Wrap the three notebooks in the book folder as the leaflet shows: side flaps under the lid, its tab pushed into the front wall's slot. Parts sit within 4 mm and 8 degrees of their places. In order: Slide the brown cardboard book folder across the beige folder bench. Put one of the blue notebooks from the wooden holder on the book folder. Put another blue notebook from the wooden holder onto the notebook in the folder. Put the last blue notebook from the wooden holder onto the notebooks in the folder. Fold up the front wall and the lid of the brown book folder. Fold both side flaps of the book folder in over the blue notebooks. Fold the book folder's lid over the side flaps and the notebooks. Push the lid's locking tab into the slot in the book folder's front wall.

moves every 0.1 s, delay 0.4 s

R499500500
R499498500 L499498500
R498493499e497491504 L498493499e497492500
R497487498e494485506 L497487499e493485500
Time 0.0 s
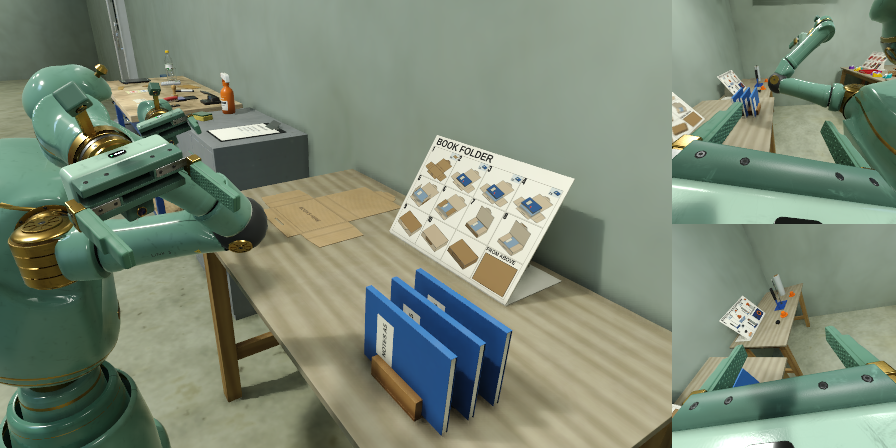C525 R465549349574528440435513425110e460582422 L409567502548507413415527455110e363618594

R497482499e493482505 L497481499500500499500e490480499
R498477500500500499500e492480504 L498477499e492476498
R499473500e491476503 L499473499e495473498
R499476499e492479502 L499476500e494475498
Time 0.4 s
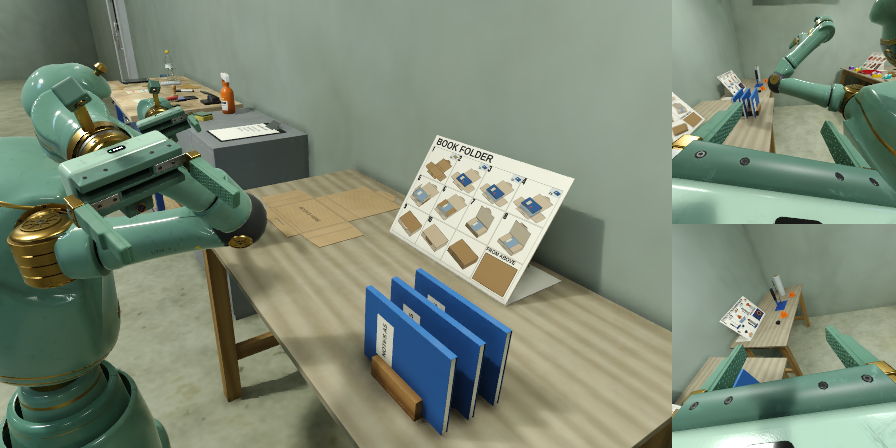C525 R465548349574528440435512425110e460580422 L409566502548507413415527455110e363616594

R499479500e493482501 L499479500e493478497
R499479500e493484500 L500480500e493479497
R500480500e493484500 L500481500e493479497
R500480499e494484500 L500480500e493479497
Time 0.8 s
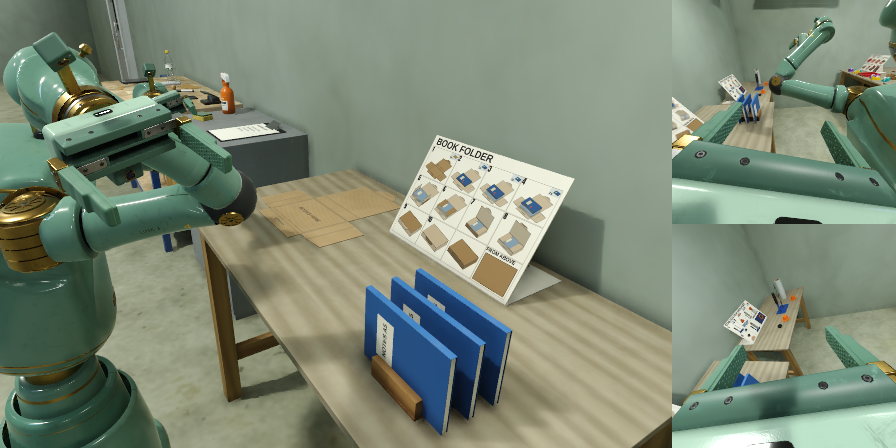C525 R464536349575528440435513425110e456571424 L408555501548506412415528455110e359606593

R499479500e493482500 L500479500e494478497
R499480500e494483501 L499480500e494478497
R500481500e494485501 L499482500e494480498
R500482500e495485500 L500482500e495481497
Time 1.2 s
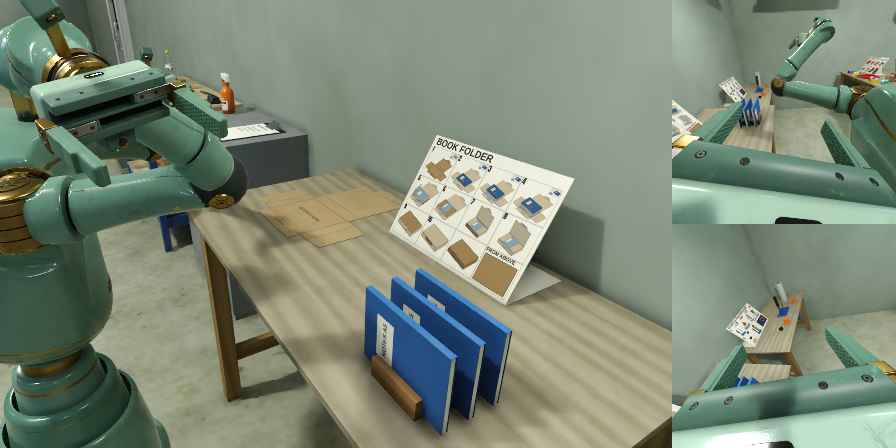C525 R464528349575528439435513425110e453564424 L408546501548506412415528455110e356597592

R500481500e494484500 L500481500e495480497
R500480500e494483500 L500480500e495479497
R500480500e494483500 L500481500e494479498
R500481500e495483501 L500481500e495479498
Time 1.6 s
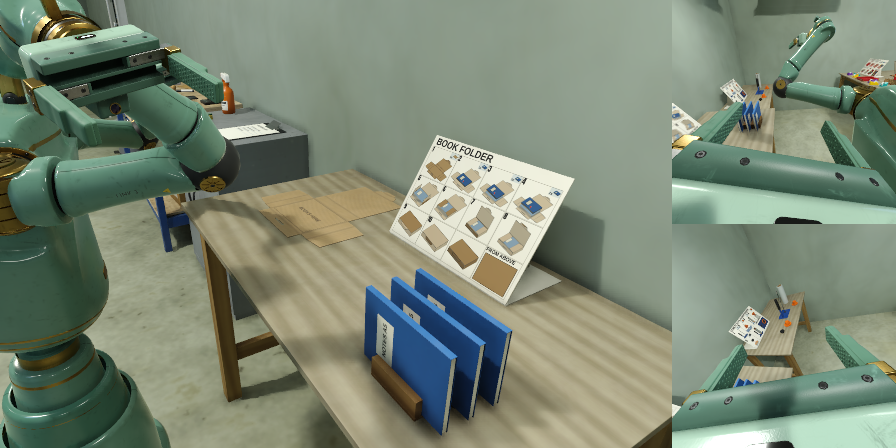C525 R464519349575528440435513425110e451557425 L408538501548506413415528455110e354588591

R500482500500500501500e495483501 L500481500e495480498
R500481501e495483501 L500481500e495479498
R500481501e495484501 L500482500e495479498
R501484500e495487502 L501485501e494482498
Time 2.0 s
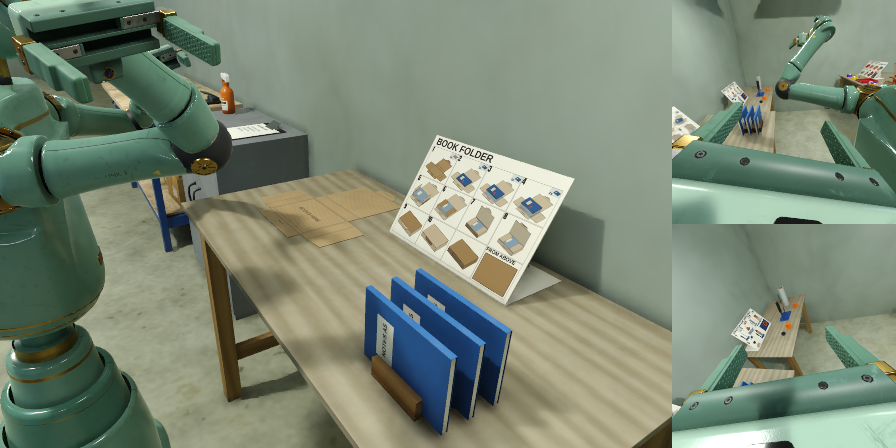C525 R464511349575528440435513425110e448550425 L408530501548506412415528455110e352579590

R501490500e496491502 L501490501e494487498
Re498496503 L501496500500500501500e496493500
R500500500 L500499500
hold
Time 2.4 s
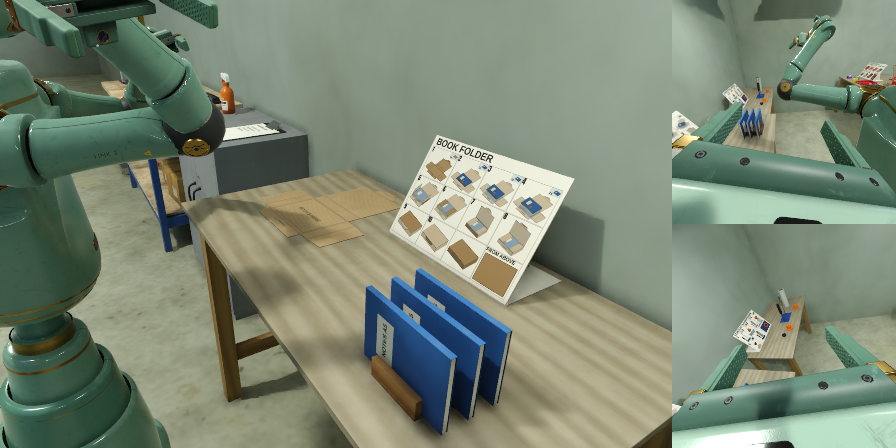C525 R465503349574528440435513425110e446542425 L408522501548506413415528455110e349570589

hold
hold
hold
L500500501
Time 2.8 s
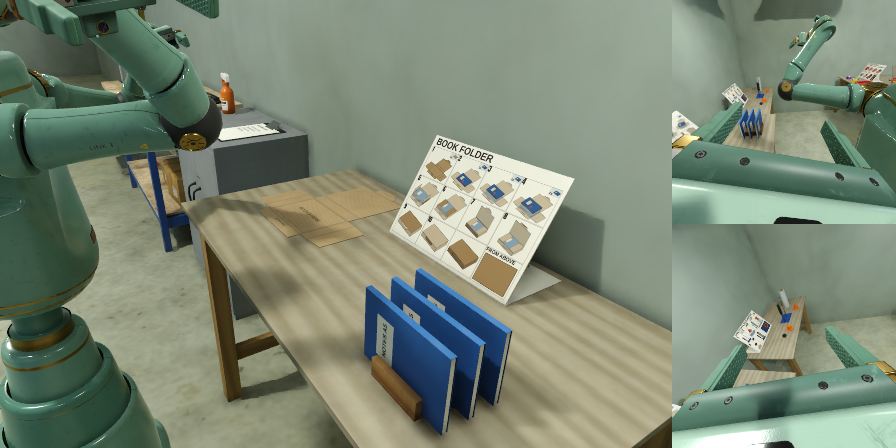C525 R465502349574528440435513425110e445540426 L409520502548507412415527455110e348567589

L502501504500499500500
L503503509500498500500e497508499
L505505514499497500500e495513497
L507508518499497500500e492516497
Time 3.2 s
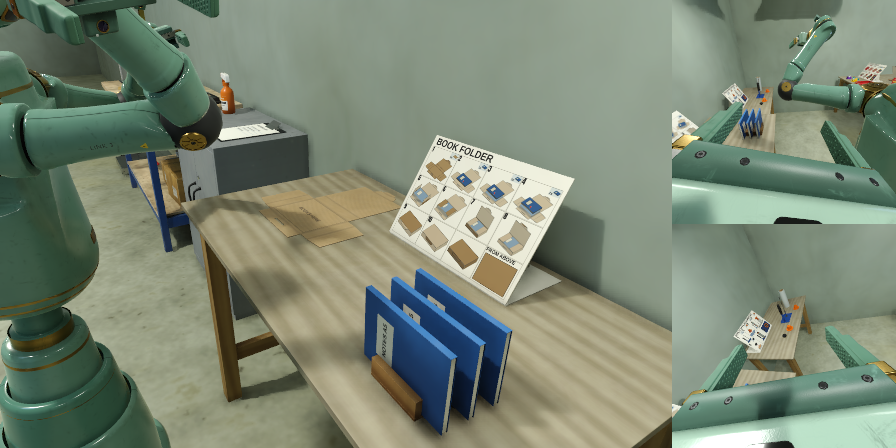C525 R465502349574528440435513425110e445540426 L409520502548507412415527455110e348567589

L509511523499496500500e490517497
L509514528499495500500e487521496
L510518533500493501500e484523494
L509524537500493502500e481524493
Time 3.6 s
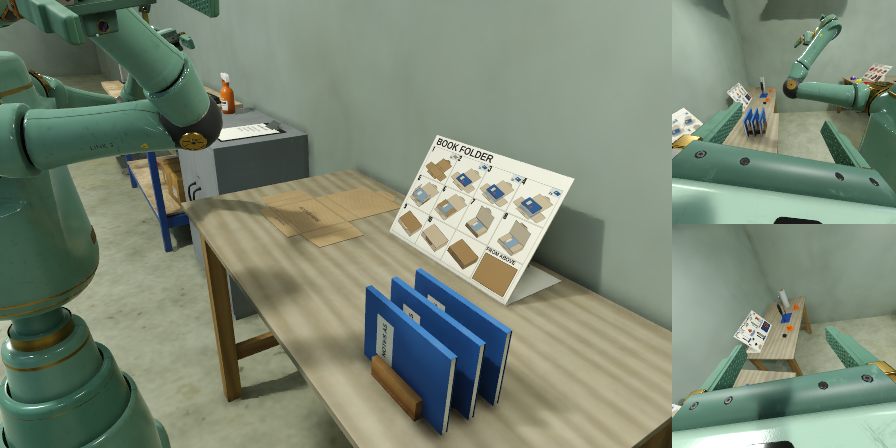C525 R465502349574528440435513425110e445540426 L411522506551506414416527452110e346570588

L507529541500492503500e477526492
L504535546500492504500e473526491
L500541550501491504500e469525490
L494546551502491505500e465524488
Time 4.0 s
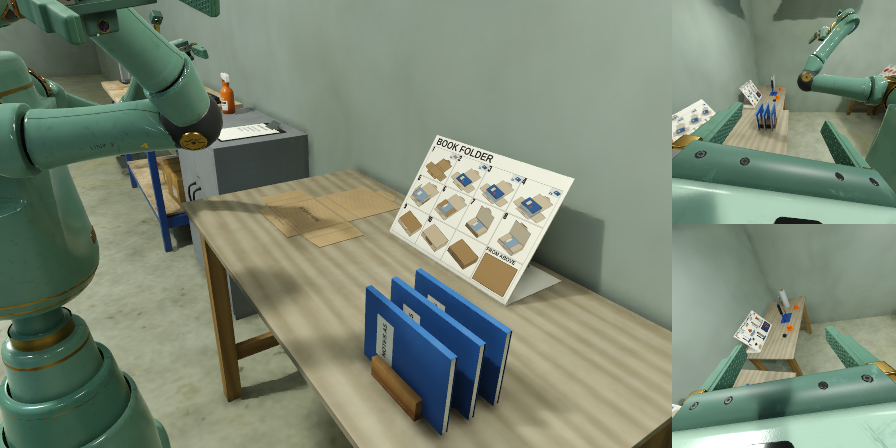C525 R465502349574528440435513425110e445540426 L415529520558506419420526445110e340579587

L487551552502491507500e462521487
L480555553502490508500e458517485
L472557552503491510500e456514485
L464558549504492511500e454509484
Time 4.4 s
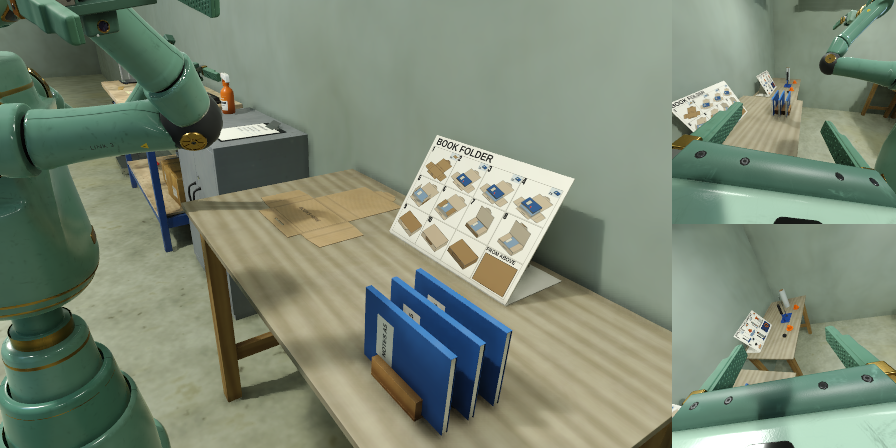C525 R465502349574528440435513425110e445540426 L416543537566508425426522437110e329590582

L456557547504492511500e452505484
L448554544504493511500e451500483
L441550539504494512500e452495484
L437544534505495512500e453489484
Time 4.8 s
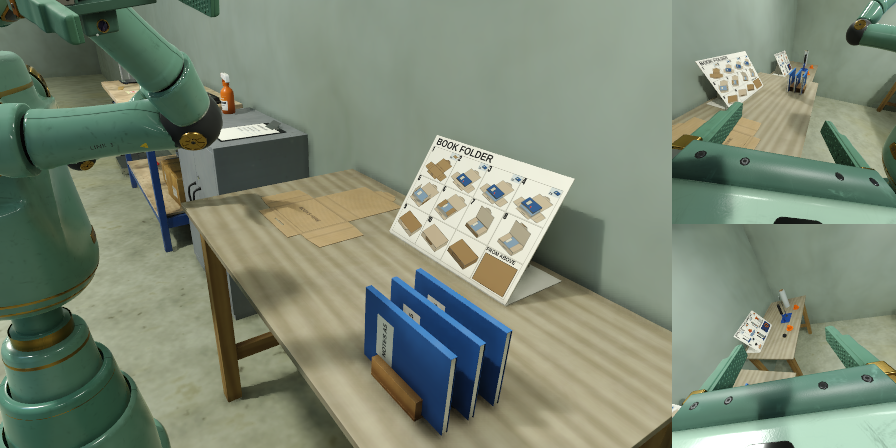C525 R465502349574528440435513425110e445540426 L405569563575520436434515427110e311598576

L434537530505495512500e456485485
L432529526504496512500e459482486
L432522522504497512500e462479487
L436515518504498511500e466476489
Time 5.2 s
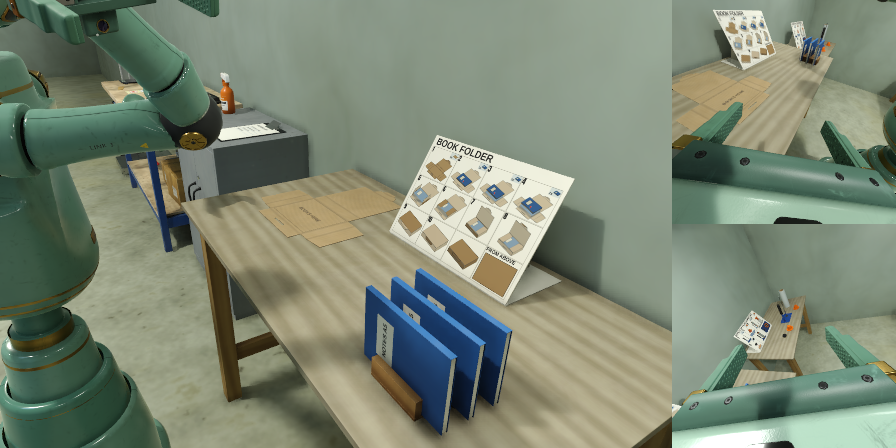C525 R465502349575528440435513425110e445540426 L382591581577534446440509420110e290599568

L439509515504499510500e469475490
L444503512503499509500e473475491
L450498509503499509500e478476493
L457496507503500508500
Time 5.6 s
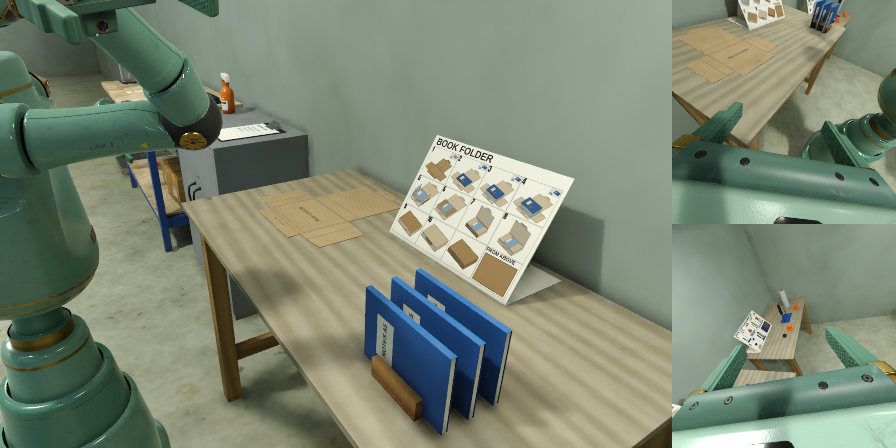C525 R465501349575528440435513425110e445540426 L353603591573550453444504417110e272592560

L463494505502500506500
L470493504502500505500
L477494503502501504500
L484495502501501503500
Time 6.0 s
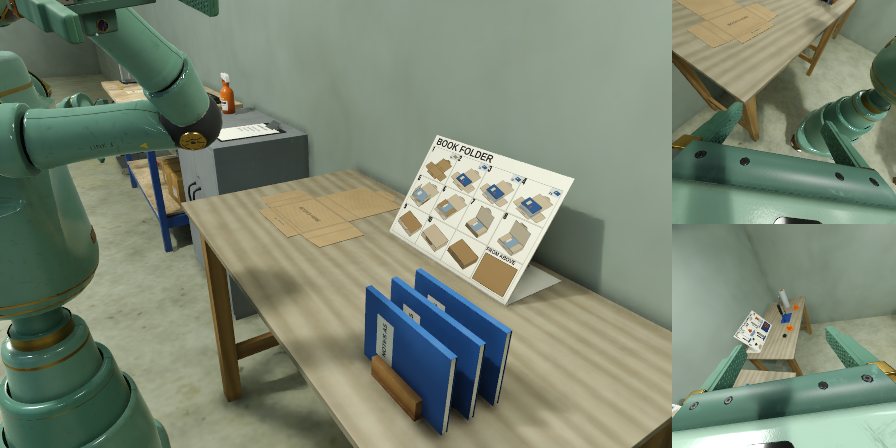C525 R465501349575528440435513425110e445540426 L333604595568559457446502416110e261582556

L490497501
L496498501500500501500
hold
L500500500
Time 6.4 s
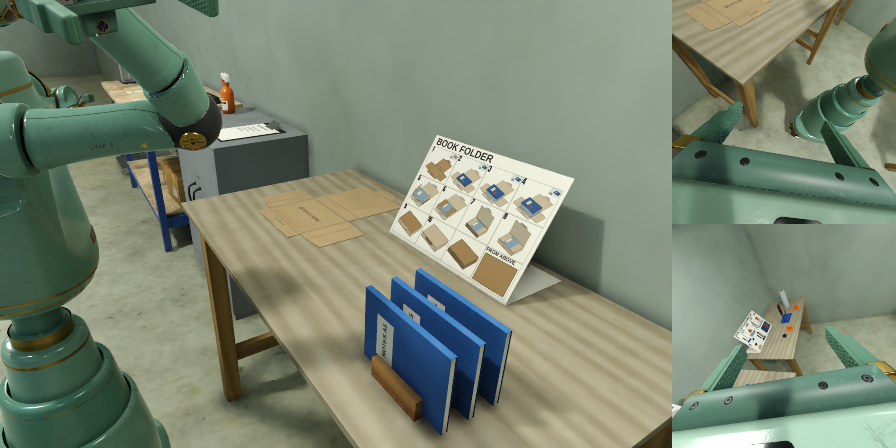C525 R465502349574528440435513425110e445540426 L319602597564566459446501416110e255574554

hold
hold
R499500499
R498501496499502501500
R495503492499506503500
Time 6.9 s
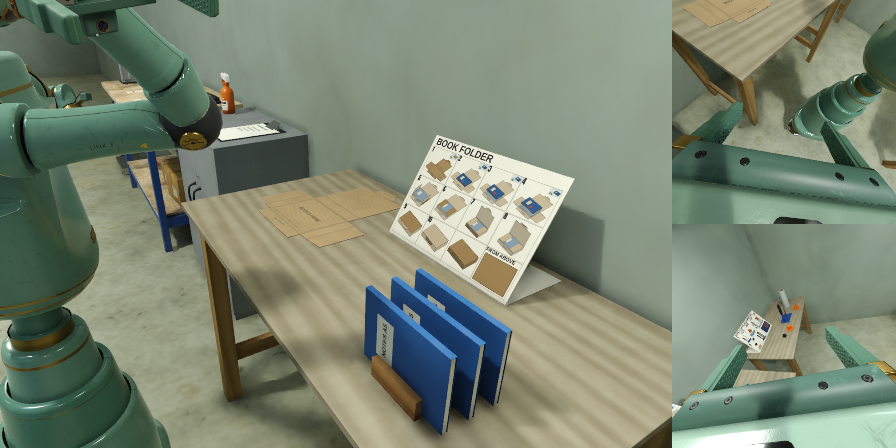C525 R465502349574528440435513425110e445540426 L317601598562567459445500416110e254572554

R490506486498509505500
R486508481497512506500e501508493
R481508478496515507500
R475506475495519509500
R469503473493522510500e502519483
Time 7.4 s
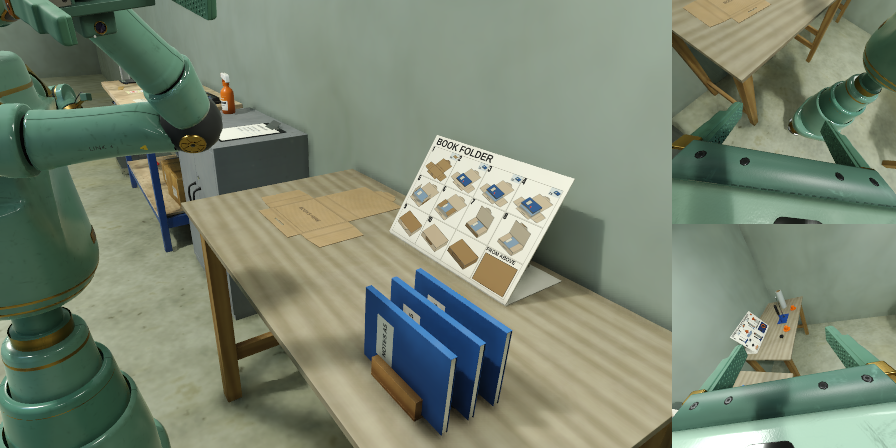C525 R464502348571529436432511428110e445541425 L317601598562567459445500416110e254572554

R464499472491525511500e501520483
R459493475488528512500e499521479
R454485479484530512500e498525477
R451476486480531513500e496527474
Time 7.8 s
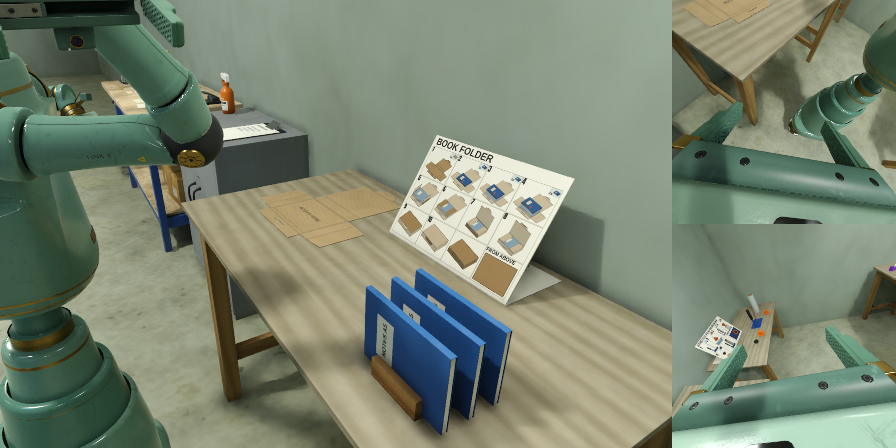C525 R456505338552532421417499444110e446546420 L317601598562567459445500416110e254572554

R452466495476532515500e494527470
R456455506472533516500e491527467
R463446520468532518500e489526465
R475439535464531520500e486525462
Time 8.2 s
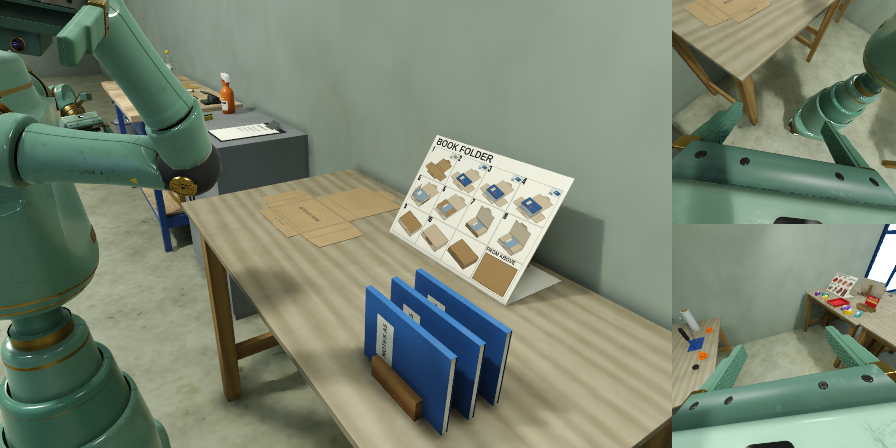C525 R442504329518524405405480477110e446555412 L317601598562567459445500416110e254572554

R491436550460529523500e482524460
R512437564458527527500e479521458
R534446575456525531500e476518457
R557459582456523536500e474514456
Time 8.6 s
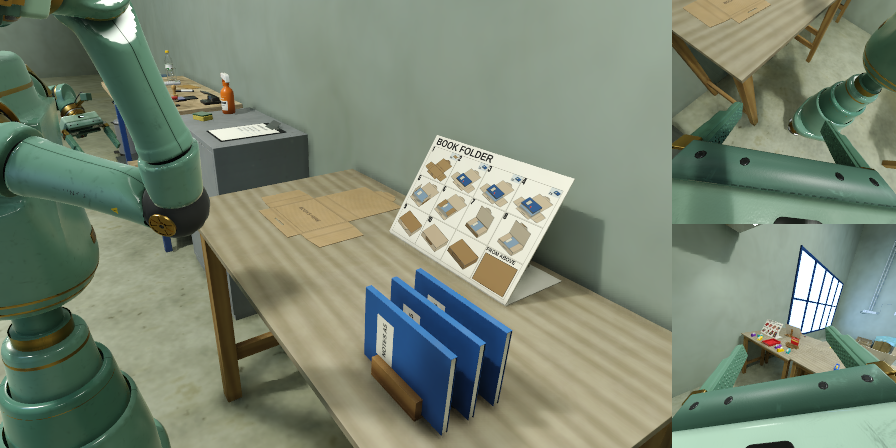C525 R422488328470486406414462533110e443566398 L317601598562567459445500416110e254572554

R578478583457522540500e472509456
R595501578459521544500e471503456
R604523567463521546500e471496457
R601539552468520545500e473489461
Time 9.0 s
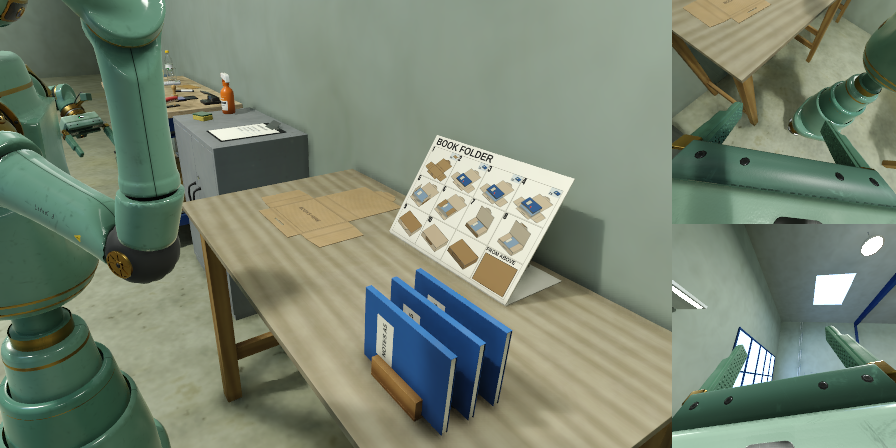C525 R424459356457420458456478587110e435574382 L317601598562567459445500416110e254572554

R588546538474517543500
R569545529480513540500
R550544526483510537500
R537546524484508536500e489469479
